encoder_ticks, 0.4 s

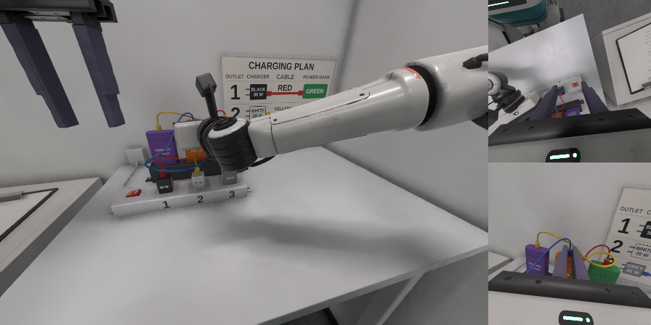R joints 127 10 -113 101 -153 52 110, 615 107 161, 90 42 -8, 43 -90 0, 11. L joints 151 25 -119 64 -42 115 36, 420 210 215, 0 0 -100, 0 100 0, 59. Torso joints 112. Base. Head -3 26. Camera 161 -5 263, 90 -5 -44, -5 -100 0
3498,2165,760,3192,303,2639,3300,11,3763,2332,699,2781,1572,3359,2461,59,112,0,0,2048,2013,2346

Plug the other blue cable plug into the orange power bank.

3510,2170,758,3207,315,2641,3300,24,3774,2347,699,2812,1567,3338,2474,55,112,0,0,2048,2012,2346
